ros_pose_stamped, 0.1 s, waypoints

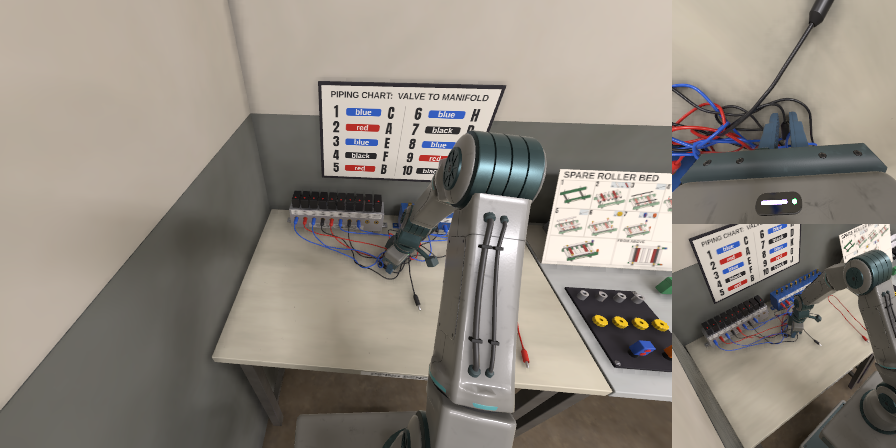R 567 -40 21, 14 14 -98, -72 70 0, 14. Base. Camera 7 147 706, 75 -2 -66, -2 -100 0
pose: {position: {x: 0.5671, y: -0.0400, z: 0.0215}, orientation: {x: -0.388, y: 0.916, z: 0.040, w: 0.091}}
gripper: {position: 0.0141}
base: {forward: 0.0000, left: 0.0000, turn_left: 0.000}

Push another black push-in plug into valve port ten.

pose: {position: {x: 0.5663, y: -0.0407, z: 0.0139}, orientation: {x: -0.387, y: 0.917, z: 0.040, w: 0.089}}
gripper: {position: 0.0135}
base: {forward: 0.0003, left: 0.0000, turn_left: 0.000}
